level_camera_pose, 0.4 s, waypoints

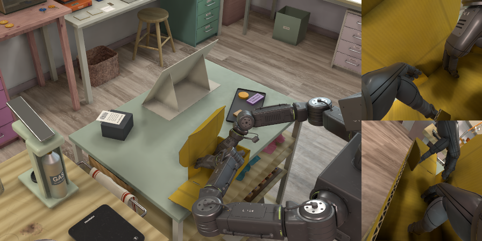R 211 1210 1236, 4 100 4, -83 6 -55, 62, tips 12 3 105, 17 79 105, 4 76 104, -11 76 102, -23 77 90. L 132 1174 1146, 0 99 16, 75 10 -66, 81, tips 14 10 103, 18 -89 104, 3 -88 105, -11 -90 102, -24 -88 86. Base. Camera 2027, 1 62 78, 100 -1 0
R553803559504600504417506445062t500500500i500500500m500500500r500500500l500500500 L533793536500599516575510434081t500500500i500500500m500500500r500500500l500500500 B500500500

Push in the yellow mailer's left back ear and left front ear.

R553805559507600505417509445063t500501500i500499501m500503502l500499501 L531786527500599516575510434081t500501499i501499499m500499500
